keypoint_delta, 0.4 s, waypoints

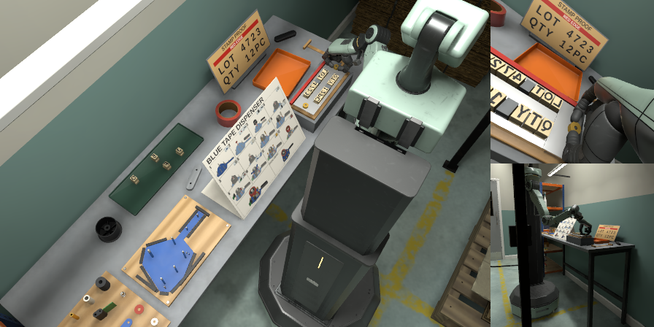R 337 1360 1219, 0 100 -1, -77 1 63, 5, tips 19 37 128, 25 71 130, 8 53 78, -13 49 71. Base. Camera 2296, -2 87 50, 100 2 0

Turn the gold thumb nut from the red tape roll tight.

R503501500492500502507500501t506518491i503482490m500500498r500502497 B500500500
